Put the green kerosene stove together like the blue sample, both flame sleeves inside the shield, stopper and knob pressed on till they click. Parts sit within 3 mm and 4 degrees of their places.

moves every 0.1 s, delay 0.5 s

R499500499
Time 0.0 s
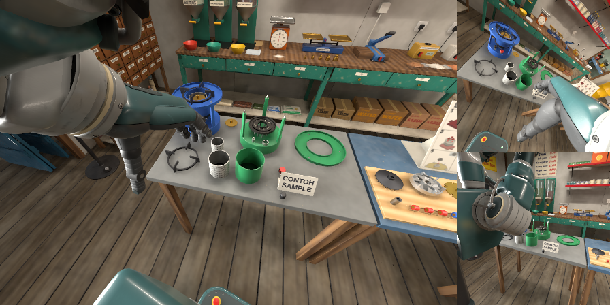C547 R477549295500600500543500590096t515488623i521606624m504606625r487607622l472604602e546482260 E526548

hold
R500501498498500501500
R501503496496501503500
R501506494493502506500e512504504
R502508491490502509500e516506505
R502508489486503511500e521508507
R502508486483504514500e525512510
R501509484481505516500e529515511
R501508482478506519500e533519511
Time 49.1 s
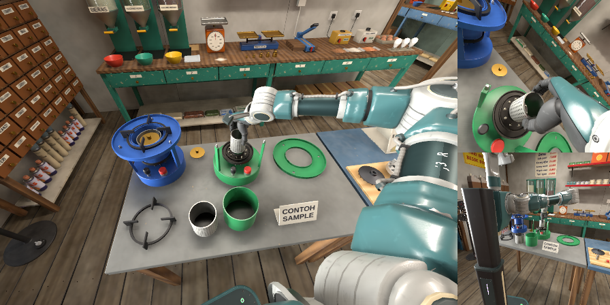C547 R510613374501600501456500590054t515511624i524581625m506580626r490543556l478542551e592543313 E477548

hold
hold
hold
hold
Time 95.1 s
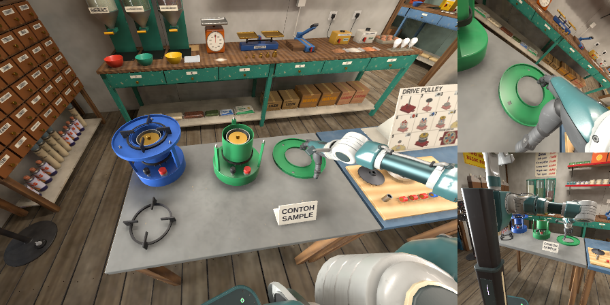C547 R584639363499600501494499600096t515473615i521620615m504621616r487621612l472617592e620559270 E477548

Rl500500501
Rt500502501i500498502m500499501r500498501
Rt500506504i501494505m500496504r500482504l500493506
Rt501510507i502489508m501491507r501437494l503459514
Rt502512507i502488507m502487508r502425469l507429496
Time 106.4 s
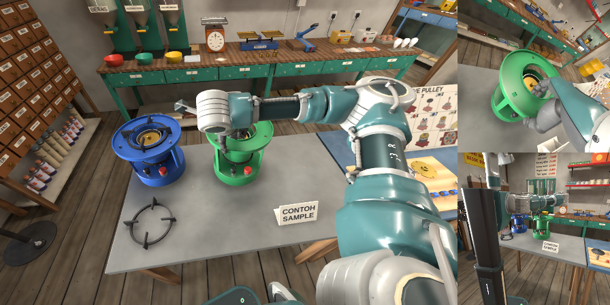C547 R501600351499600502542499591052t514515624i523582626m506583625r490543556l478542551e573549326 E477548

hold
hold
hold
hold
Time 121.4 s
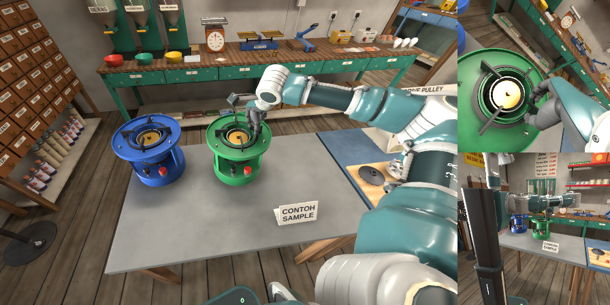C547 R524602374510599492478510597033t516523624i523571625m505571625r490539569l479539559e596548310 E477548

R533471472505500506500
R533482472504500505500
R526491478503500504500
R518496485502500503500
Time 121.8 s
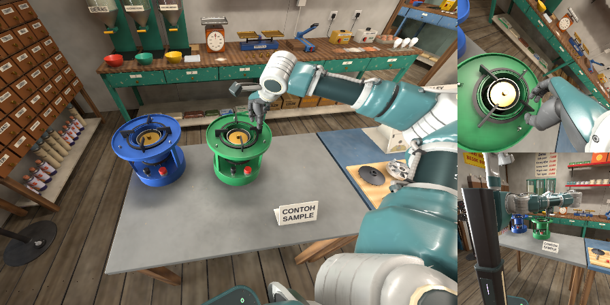C547 R526593373510599492478510597032t515523624i524570625m506570626r490540567l479539559e598546308 E477548

R509498491
R503499495
hold
hold
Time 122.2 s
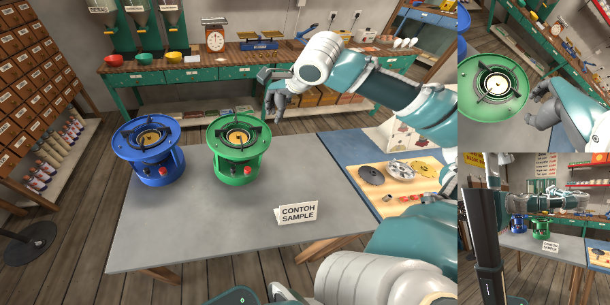C547 R537581365503600498478503597032t515523624i524570625m506570626r490540566l479539559e609550294 E477548

hold
hold
hold
hold
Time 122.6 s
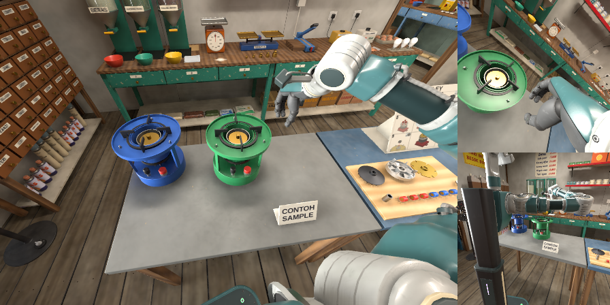C547 R543580359500600500478500597032t515523624i524570625m506570626r490540566l479539559e613552287 E477548

hold
hold
hold
hold
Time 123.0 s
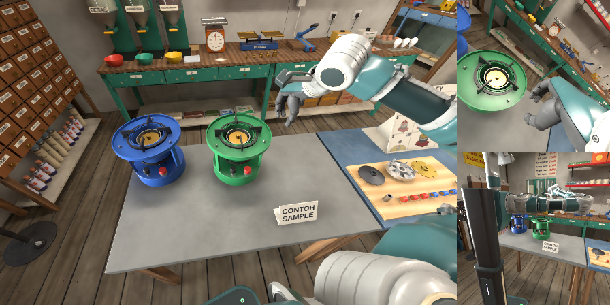C547 R544580359500600500478500597032t515523624i524570625m506570626r490540566l479539559e613552287 E477548

hold
hold
hold
hold
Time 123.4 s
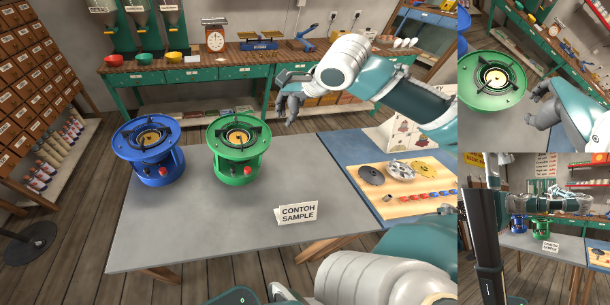C547 R544580359500600500478500597032t515523624i524570625m506570626r490540566l479539559e613552287 E477548

done
